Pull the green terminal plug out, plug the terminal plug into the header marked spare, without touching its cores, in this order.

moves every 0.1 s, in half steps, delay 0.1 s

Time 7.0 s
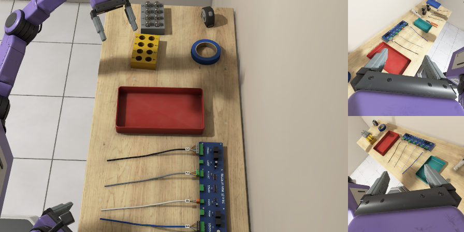C553 R455808405549561563571513431094e377832337 L470806561537556426411500455094e386830593

hold
L508508489501496502500
L520518472503490505500
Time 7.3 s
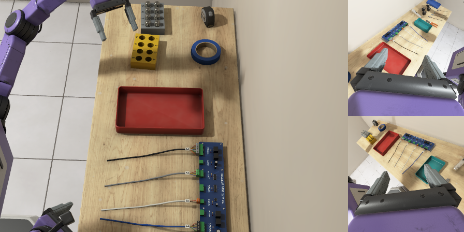C553 R455808405549561563571513431094e377832337 L470806561537556426411500455094e386830593

L537534448506482508500
L555550426508474512500
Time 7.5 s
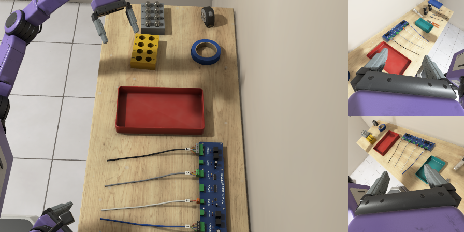C553 R455808405549561563571513431094e377832337 L472808559539557427412499452094e387830593

L567560409510468515500
L572566402511464517495
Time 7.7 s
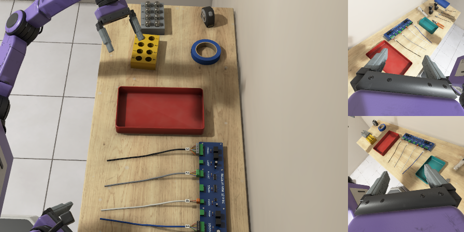C553 R455808405549561563571513431094e377832337 L477812553542560432416497446094e387830593

L573568399511464517500
L575570398511464517486
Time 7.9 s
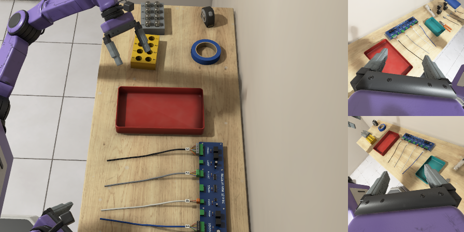C553 R455808405549561563571513431094e377832337 L483817545545565438422495438089e389829592

L573570399510464515500
L573570399510462515490
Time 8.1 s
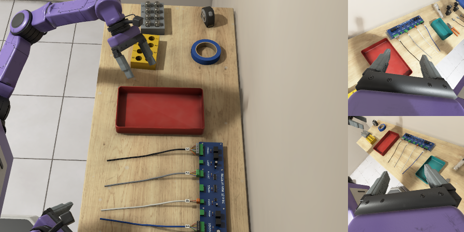C553 R455808405549561563571513431094e377832337 L489823537547569445429493430080e392827590

L572570398512462514500
L572570398512462516490
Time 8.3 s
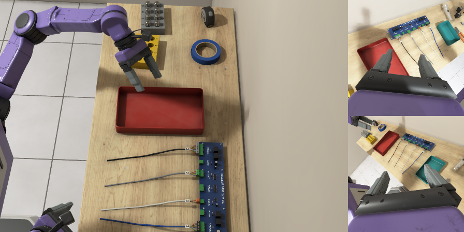C553 R455808405549561563571513431094e377832337 L495829528550573452437492423070e396824586

L572570398512464516500
L573568399511464517491
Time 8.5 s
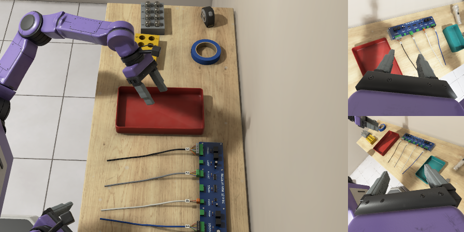C553 R455808405549561563571513431094e377832337 L503836518550578462448492415060e405818578

L571570400510464515500
L569572401512462514495
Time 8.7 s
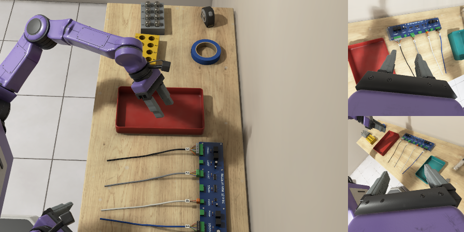C553 R455808405549561563571513431094e377832337 L507840512550580468455492411051e408817574

L569576404512462514500
L568580406512462516500
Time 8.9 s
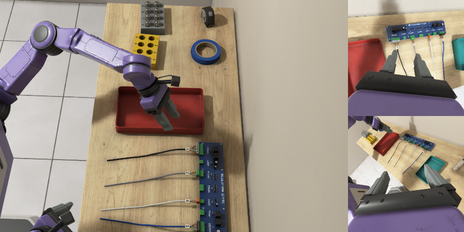C553 R455808405549561563571513431094e377832337 L513846504549584475465493407046e415814565

L568586411512464516500
L564594417512464514500
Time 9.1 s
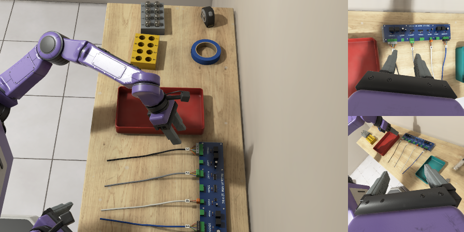C553 R455808405549561563571513431094e377832337 L519853496547587483475495403046e421814554

L553592431511466513500
L539584452507472510500
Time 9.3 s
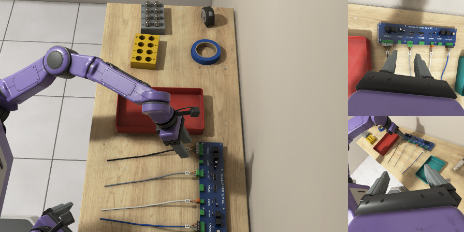C553 R456808405549561563571513431094e377832337 L524860490544589491485497401046e427817542

L523564473505480506500
L513544489
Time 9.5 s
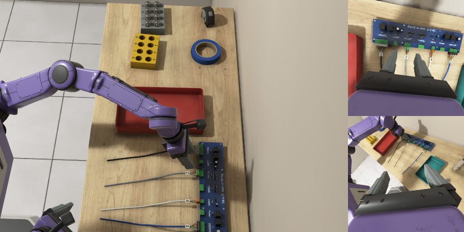C553 R456808405549561563571513431094e377832337 L527867486541591496493499400046e431821532

L505526497
L502516499
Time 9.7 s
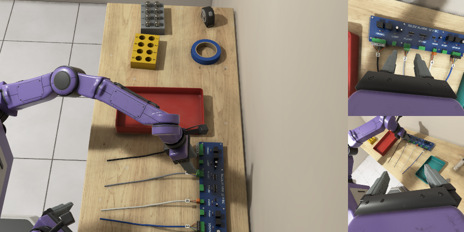C553 R456808405549561563571513431094e377832337 L528871485541591498496500400046e433824529

L500508500
L500504500
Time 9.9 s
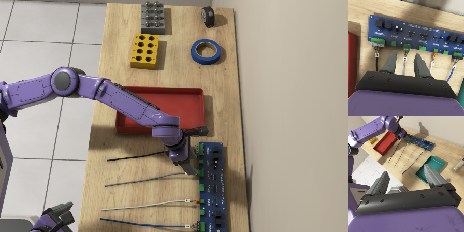C553 R455808405549561563571513431094e377832337 L528872485541591498496500400046e433824529

hold
L500502500
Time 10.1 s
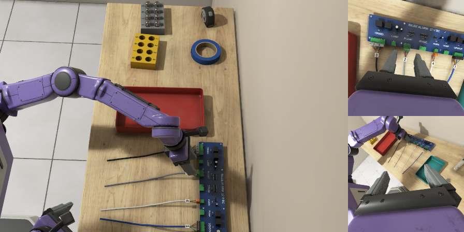C553 R455808405549561563571513431094e377832337 L528872485541591498496500400046e433825529

hold
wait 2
L504514500500500500485
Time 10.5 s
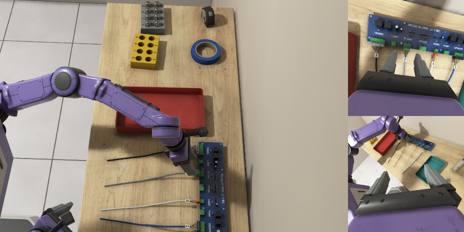C553 R456808405549561563571513431094e377832337 L528873485541591498496500400046e433825529

L508530498
L510546497500498500500
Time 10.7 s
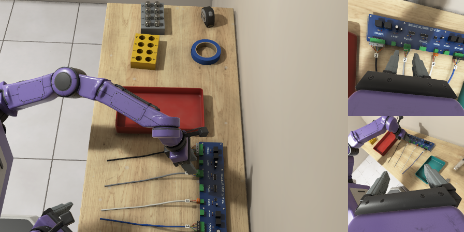C553 R455808405549561563571513431094e377832337 L528873485541591498496500400031e433825529

L512554496
L510550497
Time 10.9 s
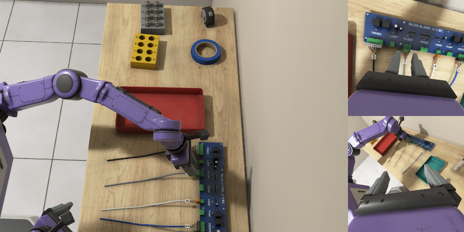C553 R456808405549561563571513431094e377832337 L529879485541591499497500400031e435828528

L506544499
L504532500
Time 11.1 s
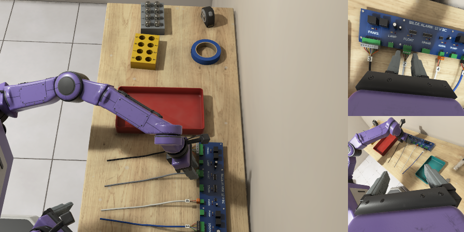C553 R456808405549561563571513431094e377832337 L530882484541591499497500400031e435829528

L503522501
hold
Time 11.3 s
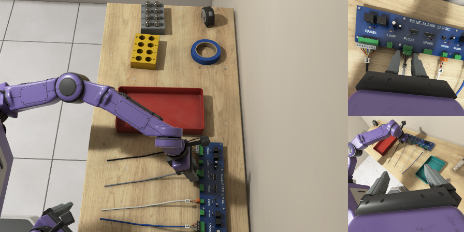C553 R456808405549561563571513431094e377832337 L530884484541591499497500400031e435830528

hold
hold
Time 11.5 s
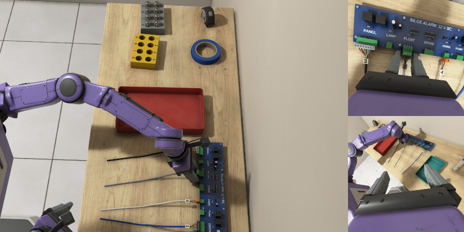C553 R456808405549561563571513431094e377832337 L531885484541591499497500400031e436831528

L500500500500500500469
hold
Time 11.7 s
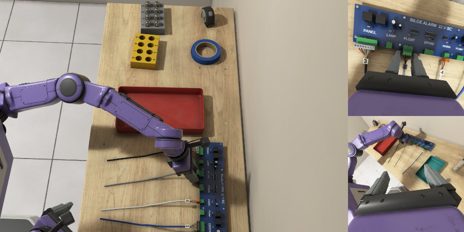C553 R455808405549561563571513431094e377832337 L531885484541591499497500400029e436831528

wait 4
L496500502
L492500502
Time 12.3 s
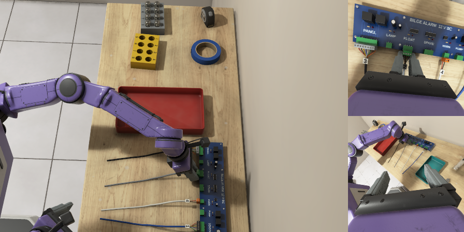C553 R455808405549561563571513431094e377832337 L531885484541591499497500400020e436831528

L487500502
L483498502
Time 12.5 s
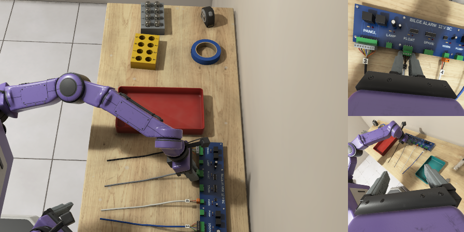C553 R456808405549561563571513431094e377832337 L531885484541591499497500400020e436831528

L479498502
L476498501
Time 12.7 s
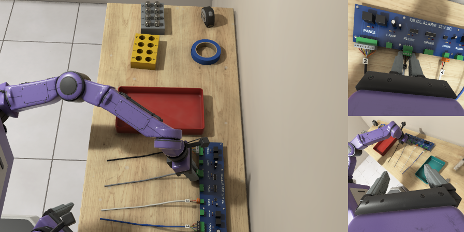C553 R456808405549561563571513431094e377832337 L530885484542591499497500400020e435830529

L473498500
L476498501
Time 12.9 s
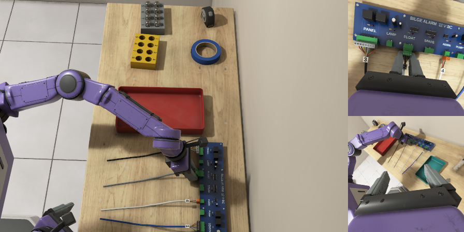C553 R456808405549561563571513431094e377832337 L529885484542591499497500400020e435829531

L483500493
L488502486
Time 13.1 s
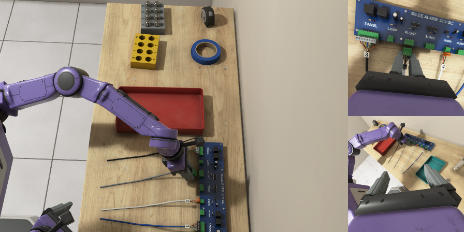C553 R455808405549561563572513431094e377832337 L526885485541591499497500400020e434828532

L492500470
L496500455
